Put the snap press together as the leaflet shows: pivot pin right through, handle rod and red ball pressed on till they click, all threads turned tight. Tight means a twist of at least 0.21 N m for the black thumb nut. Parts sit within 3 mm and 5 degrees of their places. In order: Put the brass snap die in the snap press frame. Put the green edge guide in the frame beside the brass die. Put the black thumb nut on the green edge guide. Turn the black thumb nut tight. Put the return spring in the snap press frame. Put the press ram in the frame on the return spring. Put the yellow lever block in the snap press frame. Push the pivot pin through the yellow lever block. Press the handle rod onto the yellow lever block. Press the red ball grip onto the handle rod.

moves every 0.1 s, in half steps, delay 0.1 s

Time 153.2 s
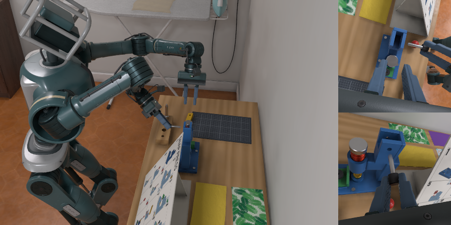C538 R503743541565561455488450414015e475659512 L523723555495591460401500512026e470693624

hold
L503506524505484504515
L508516550512468508530
L513536569517456511500
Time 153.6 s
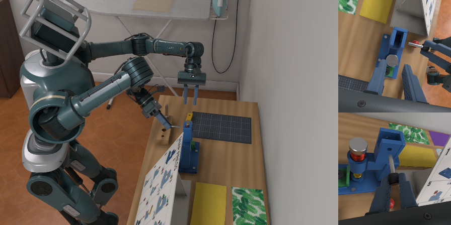C538 R503743541565561455488450414015e475659512 L523723557495592461400498508032e470693625

L514554573521452513530
L513564575523450513500
L511566576523448513528
L511566574521446513500
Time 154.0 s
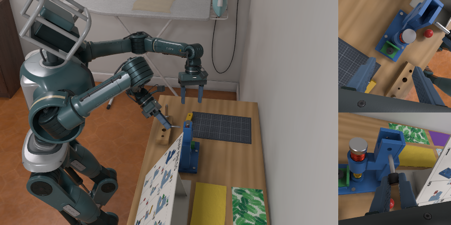C538 R503743541565561455488450414015e475659512 L526734572499596473404491473068e468694632

L510566572521446513524
L509566569523448515500
L510570572523448515509
L509574574523448513500
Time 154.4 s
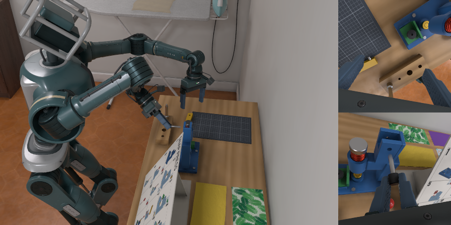C538 R503743541565561455488450414015e475659512 L528748588496599488424489436101e466698634

L507578575523448513500
L505580573519452512500
L505582568517456511500
L502576557516464509500
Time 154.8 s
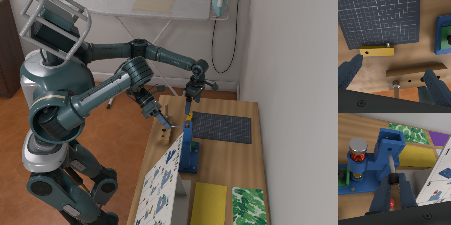C538 R503743541565561455488450414015e475659512 L529765604488599501455495411104e467703632

L500566542513472506500
L499538523508484502500
L500512506
L500500500
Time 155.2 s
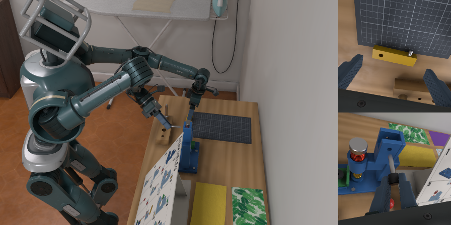C538 R503743541565561455488450414015e475659512 L530778614482598506475502403104e468709626

hold
L500502500
L496510499500502500500
L492522500499504498500
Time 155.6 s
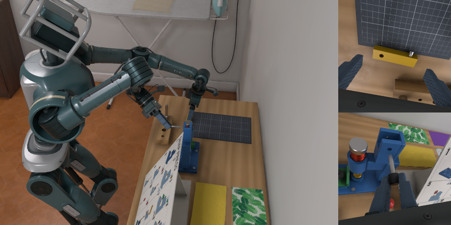C538 R503743541565561455488450414015e475659512 L530778614482598507475502403104e468709626

L491530502
L493534504
L495534503
L496532501
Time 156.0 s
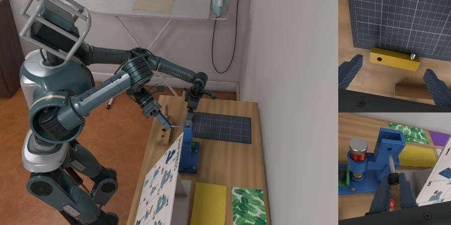C538 R502743541565561455488450414015e475659512 L528784614483598507474502404104e466712628

L496524501
L498516501
L499506502
L500504500500500500460
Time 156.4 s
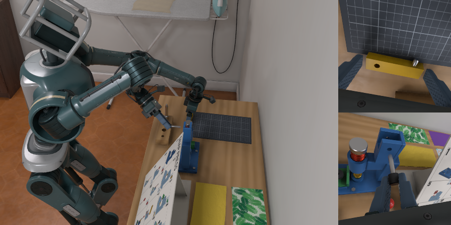C538 R503743541565561455488450414015e475659512 L527789614483598507474502404104e466715627

L500502500500500500460
L500500500500500500460
L500498500500500500460
L500498500500500500490
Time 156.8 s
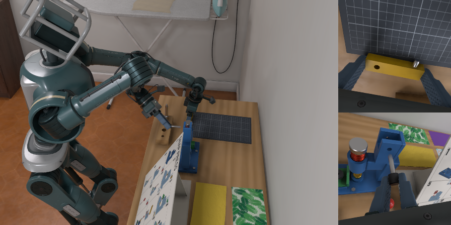C538 R503743541565561455488450414015e475659512 L527790614483598507474502404092e466715627

L500492500500500500490
L500486500500500500490
L502482501497502497500
L504482499494504492500
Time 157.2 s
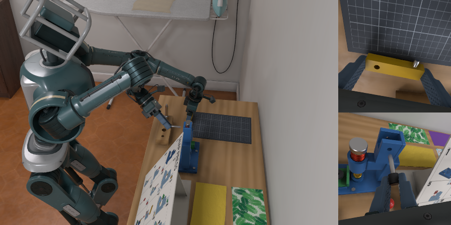C538 R503743541565561455488450414015e475659512 L527788614483598506473502404091e466714627

L507482498491506487500
L509482498487510481500
L513486498480514475500
L516492496478518470500
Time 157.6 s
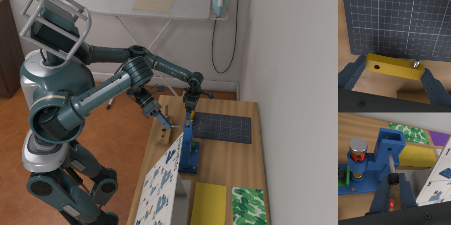C538 R503743541565561455488450414015e475659512 L529785614495600499467498406091e463713636

L516494496475520465500
L518492497472520462500
L520492497470522460500
L522492496471524458500
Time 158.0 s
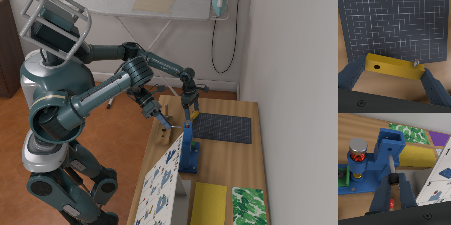C538 R503743541565561455488450414015e475659512 L533784613519596479452490413091e454715649

L523494494470524460500
L521494494470522460500
L520494497470522460500
L520492497472522460500
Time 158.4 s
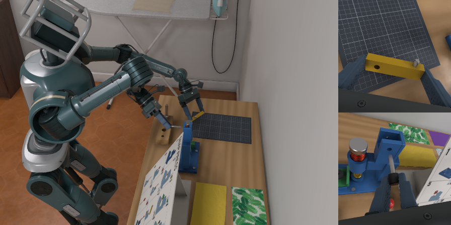C538 R503743541565561455488450414015e475659512 L537783612541579454434490425091e445721656

L519494499475520463500
L517496499477518466500
L513502498481516471500
L511508497484512476500
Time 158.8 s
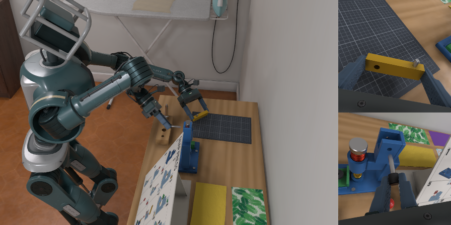C538 R503743541565561455488450414015e475659512 L541782612550557435422496437091e441731653

L507516496488510484500
L505520497493506489500
L501514498
hold
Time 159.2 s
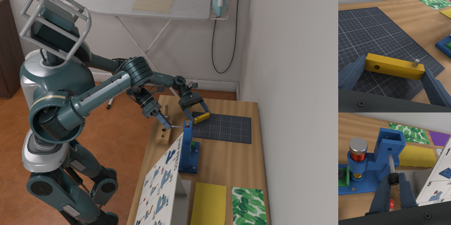C538 R503744541565561455488450414015e475659512 L543786611552546428419500442091e443737646

L500500500
hold
hold
hold
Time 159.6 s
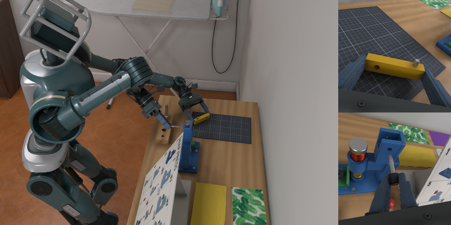C538 R503743541565561455488450414015e475659512 L543786611551546428419500442091e443737646

hold
L500496500
hold
hold
L499498502
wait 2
L500504500499500498500
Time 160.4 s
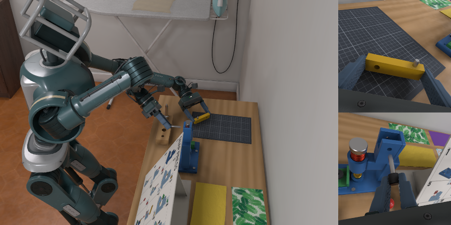C538 R503744541565561455488450414015e475659512 L543786611551546428419500442091e443737646

L500510500501500498500
L499512498
L501506498
L500504500
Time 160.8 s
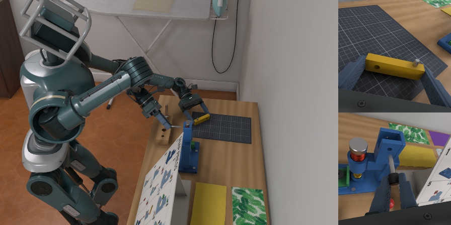C538 R503744541565561455488450414015e475659512 L543788611552546428418501442091e443737645

L500504500500500500513
L500502500
hold
hold
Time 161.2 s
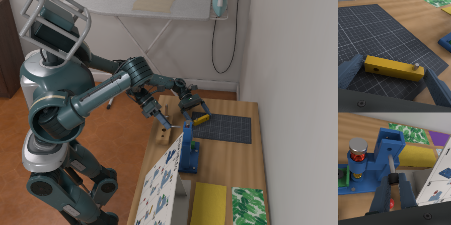C538 R503743541565561455488450414015e475659512 L543788611552546428418501442104e444738644

L499500502
L493492510
L483482522
L475472534
L472466538500498500485
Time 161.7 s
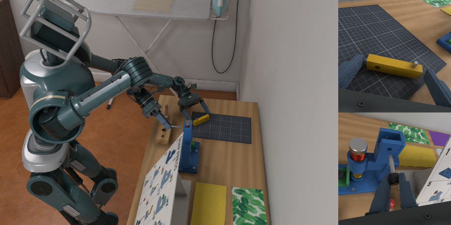C538 R503744541565561455488450414015e475659512 L541786614552546428419501442104e441737647

L482470526502484507500
L493476508504468516475
L497484495503460520500
L502488488502458521478
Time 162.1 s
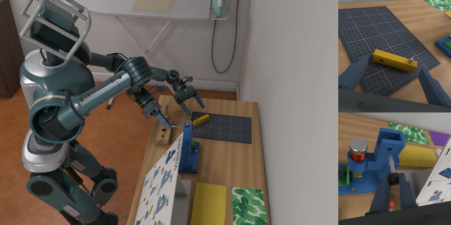C538 R503743541565561455488450414015e475659512 L537780619557550436426498433081e433734658

L503492489503462520500e510438530
L503494490501466517500e520434523
L500496494500468515500e519450514
L498498493500470515485e511478503
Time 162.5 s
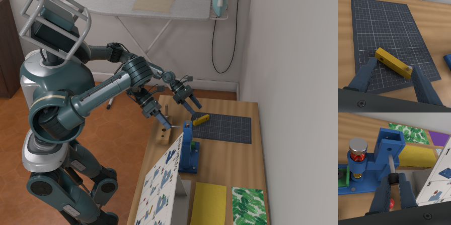C538 R503743541565561455488450414015e475659512 L538778617566560454449491415059e434722664

L500498492501468517500e507508492
L503498490503462520500e507524483
L503498490504454522485
L503496490506448523500
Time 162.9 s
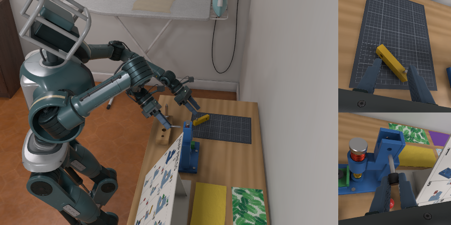C538 R503743541565561455488450414015e475659512 L538778615567568471472487405044e435721663

L501496490505446525500
L502498488505444525500
L500498485505444526500
L498500485505446526500
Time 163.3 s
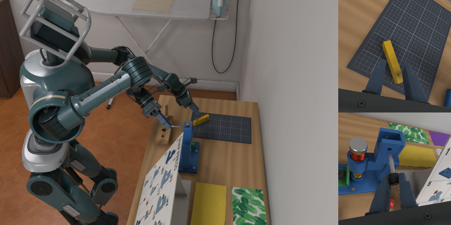C538 R502743541565561455488450414015e475659512 L538777612560580499513489401029e443725655

L498502485503450524500
L500510487504456522500
L500514492503464518500
L501510496503480509500
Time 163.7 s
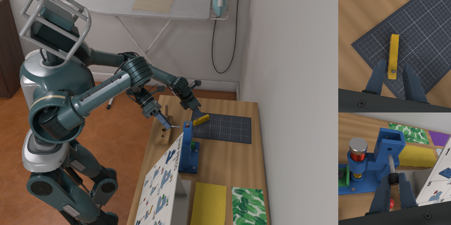C538 R503743541565561455488450414015e475659512 L538778609541589520549497413029e454725642

L501504498501494502500
hold
L500500500
L503508503
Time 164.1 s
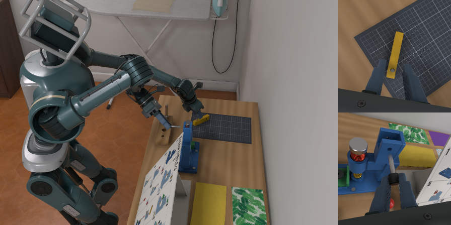C538 R502743541565561455488450414015e475659512 L538779609535590525558500418029e457725638

L512530510499500502500
L517546513
L516544511
L512530508
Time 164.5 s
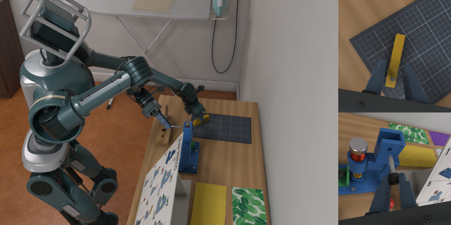C538 R503744541565561455488450414015e475659512 L541786611534591524558500418029e457727635

L509520505
L505512504
L501506502
L500502500498500499471
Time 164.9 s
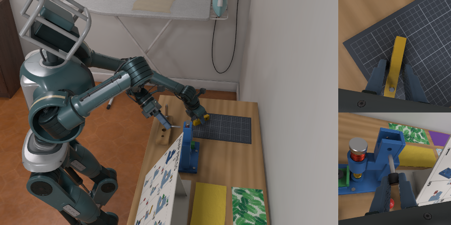C538 R503743541565561455488450414015e475659512 L542789612534591524557500418029e458728633

hold
L500500500500500500500
hold
hold
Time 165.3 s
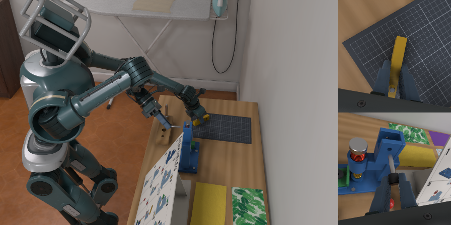C538 R503743541565561455488450414015e475659512 L542790612534591524557500418015e457728633

hold
R492494498 L500496500
R470482487 L500484500
R451466475 L501464498500502500500
R449454462 L498444491500512500500
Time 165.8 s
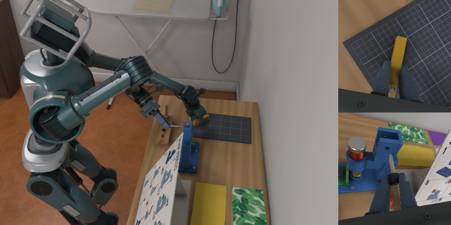C538 R500742540565561455488450414015e474657511 L542789612534591524557500418015e457728634

R459456456 L493428481500524500500
R466474459 L491416468501532498500
R474490467 L489410459500538500500
R487496481 L488406450500546500500
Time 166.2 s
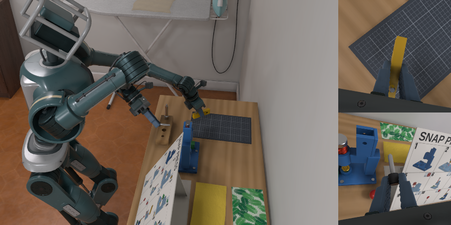C538 R490734532565562456488450414015e471649504 L541775608538591518544500410015e457723639

L487412446500552500500
L486420444500556500500
L486432444498556499500
L485440445498558499500
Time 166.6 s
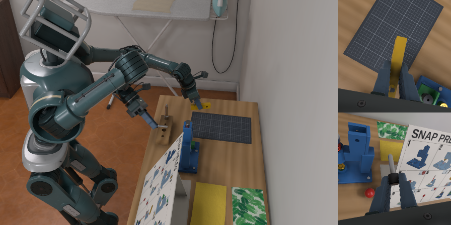C538 R489733530565562455488450414015e471649503 L538756596542591503508500400015e458716643

L486448448500558500500
L486454448500558500500
L485456445500558500500
L483462447500556500500
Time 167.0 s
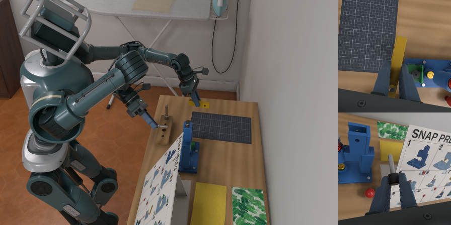C538 R489733530565562455488450414015e471649503 L535744584539591485465500406015e460711643

L483464447498558499500
L482468449498558499500
L482470449500558500500
L482474449500558500500
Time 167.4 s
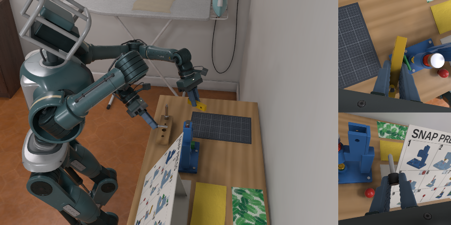C538 R489733530565562455488450414015e471649503 L531737573529591470429500430015e462708639

L481478446498558499500
L480480448499558498500
L478482448501558498500
L480484448500556500500
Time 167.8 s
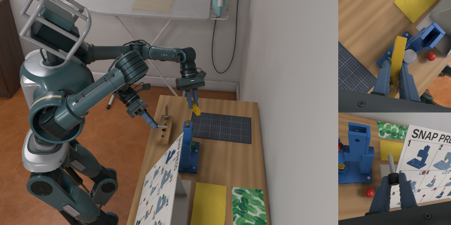C538 R489733530565562455488450414015e471649503 L527732562514591460406500466015e466705632

L481492451500552500500
L483504457498546499500
L486512469498538499500
L492508485500520500500
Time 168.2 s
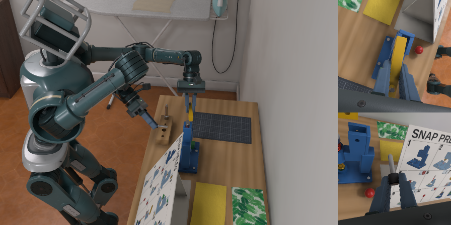C538 R489733530565562455488450414015e471649503 L523731551498591458400500505015e470703622

hold
hold
L498504499
L497510497499500498500
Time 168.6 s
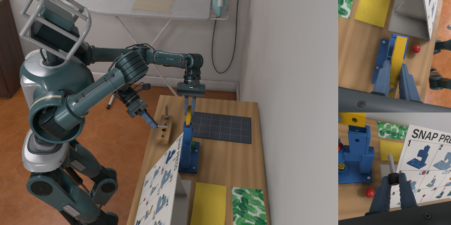C538 R489733530565562455488450414015e471649503 L522732549494591459401500514015e471703620

L499510498
L500508500
L500508500
L500510500
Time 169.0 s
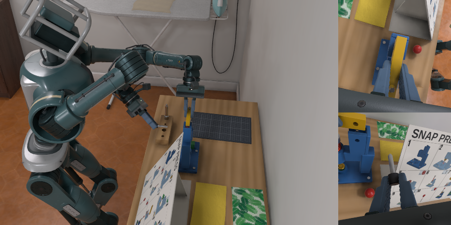C538 R489733530565562455488450414015e471649503 L522734549495591458401501514015e470705620

L500510500
L499510502
L500506500
L500502500
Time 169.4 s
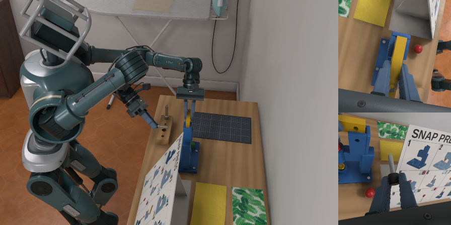C538 R489733530565562455488450414015e471649503 L522737549495591458401501514015e470706620

hold
hold
L500506500
L500514500
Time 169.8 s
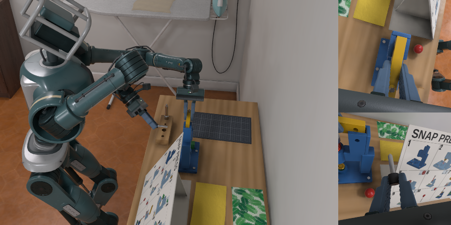C538 R489733530565562455488450414015e471649503 L522738549495591458401501514015e470706620

L500520500
L500518500
L499512498
L497506495
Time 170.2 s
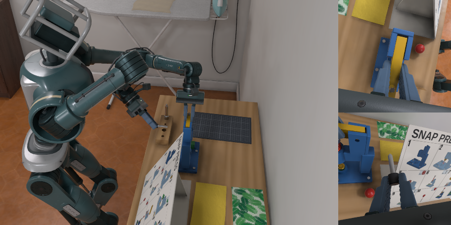C538 R489733530565562455488450414015e471649503 L522742549495591458401501514015e469708621

L497504495
L501502498
hold
L500502500500500500511
hold
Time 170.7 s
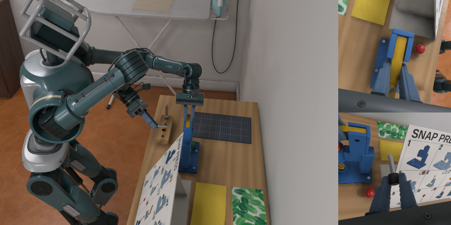C538 R489733530565562455488450414015e471649503 L521743548495591458401501514015e469709620

hold
hold
R501502502 L500498500
R515506519 L500486506
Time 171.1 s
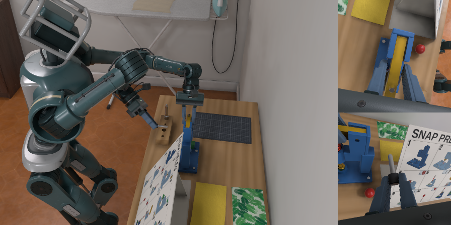C538 R489733530565562455488450414015e471649503 L521743548495591458401501514026e469709620

R528512538 L502472513
R538528549e504526541 L504456522
R543542546 L503444526500500500503
R544542534 L503438520
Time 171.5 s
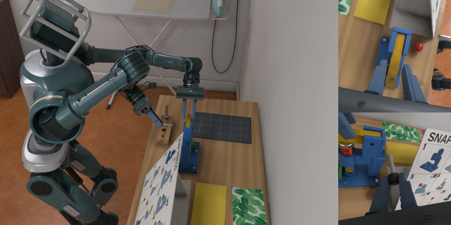C538 R495738538565561455488450414015e472652508 L522736551495591458401501514026e470706622

R542530519 L502440509
R527516508 L500442500
L499448496
R500500500 L499468496
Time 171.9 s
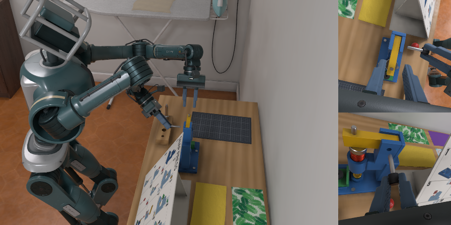C538 R503743541565561455488450414015e474658512 L522723553495591458401501514029e470699622

L501490498
hold
hold
hold
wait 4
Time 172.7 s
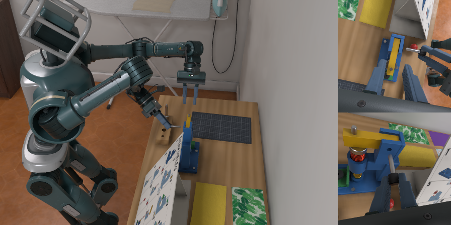C538 R503743541565561455488450414015e474658512 L522720552495591458401501514029e471697621

R506502500
R511502499499500502500
R511502499
R509500498
R509500498
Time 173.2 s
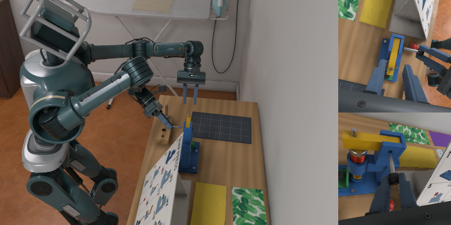C538 R504744541564562455489450414015e475659511 L522720552495591458401501514029e471697621

R513500500
R517500499
R520500497
R515500498
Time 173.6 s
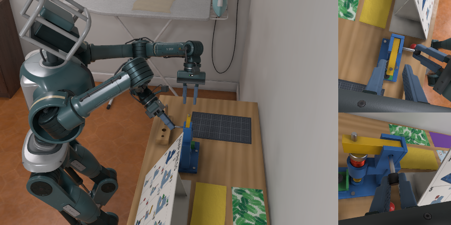C538 R507743541564562455488450414015e475659511 L522720552495591458401501514029e471697621

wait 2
R500500500
hold
R509500498
R526500497
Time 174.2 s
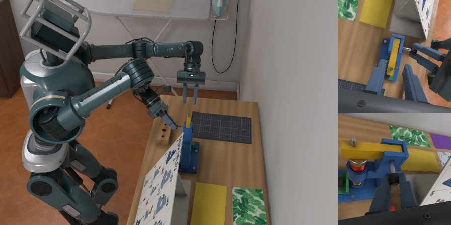C538 R509744540564562455488450414015e475659510 L522720552495591458401501514029e471697621

R533500495
R526500497
R515500500
R506500500
